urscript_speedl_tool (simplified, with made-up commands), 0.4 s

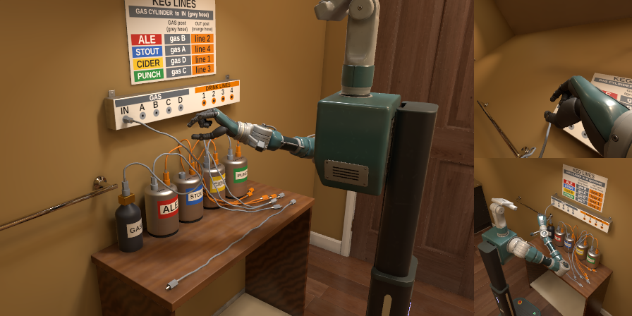R -129 288 1112, -93 29 -22, -26 -95 -16, 13, tips 15 27 124, 15 67 125, 6 44 74, -10 40 66, -21 39 59. Base. Camera 727, 0 32 95, 100 -1 0

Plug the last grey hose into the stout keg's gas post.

speedl(in_tool([0.136, -0.094, -0.018, 0.20, 0.28, 0.56]), a=5)
rq_move(223)
set_thumb([0.000, 0.000, 0.000])
set_index([0.000, 0.000, 0.000])
set_middle([0.000, 0.000, 0.000])
set_ring([0.000, 0.000, 0.000])
set_little([0.000, 0.000, 0.000])
set_base([0.000, 0.000, 0.000])
